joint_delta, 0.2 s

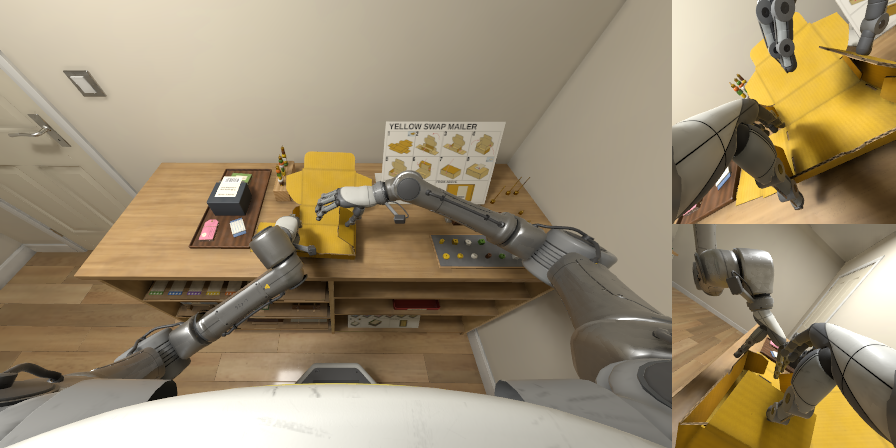R joints 43 43 -50 110 97 -41 -40, 555 5 139, 1 47 -88, 2 88 47, 80, tips 11 2 134, 25 98 135, 7 98 135, -11 99 131. L joints 14 25 -47 122 -10 -86 57, 533 129 58, 14 0 -99, -99 -2 -14, 104, tips 9 9 133, 25 -111 135, 7 -111 135, -12 -111 131. Torso joints 834. Base. Head 0 52. Camera 131 0 666, 61 0 -79, 0 -100 0

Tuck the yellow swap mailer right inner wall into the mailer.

R495474484482476514497499t500502500i500500500m500500500r500499500 L500500500500501501500499t501499500i500500500m500501501r501500500 B500500500
